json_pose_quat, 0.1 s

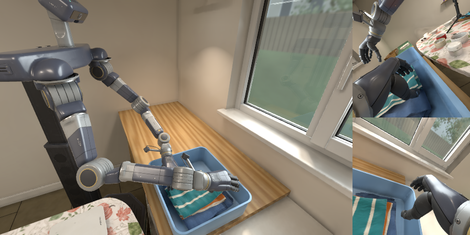R 664 -339 978, 35 24 -91, 92 8 37, 77, tips 15 1 124, 21 92 125, 4 93 125, -13 92 121, -28 94 107. L 441 -227 872, 0 -46 -89, -26 86 -44, 54, tips 15 -12 124, 21 -82 125, 4 -81 125, -12 -82 122, -28 -84 109. Base. Camera 439 -789 1542, 7 88 -46, 100 -8 0
{"right": {"position": [0.664, -0.339, 0.978], "rotation": [0.051, 0.643, 0.735, 0.210], "gripper": 0.077, "thumb": [0.015, 0.001, 0.124], "index": [0.021, 0.092, 0.125], "middle": [0.004, 0.093, 0.125], "ring": [-0.013, 0.092, 0.121], "little": [-0.028, 0.094, 0.107]}, "left": {"position": [0.441, -0.227, 0.872], "rotation": [0.032, 0.125, -0.964, 0.232], "gripper": 0.054, "thumb": [0.015, -0.012, 0.124], "index": [0.021, -0.082, 0.125], "middle": [0.004, -0.081, 0.125], "ring": [-0.012, -0.082, 0.122], "little": [-0.028, -0.084, 0.109]}, "base": [0.000, 0.000, 0.000]}

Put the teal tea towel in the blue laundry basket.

{"right": {"position": [0.663, -0.339, 0.978], "gripper": 0.076}, "left": {"position": [0.443, -0.225, 0.889], "index": [0.021, -0.081, 0.125], "ring": [-0.012, -0.081, 0.121]}}
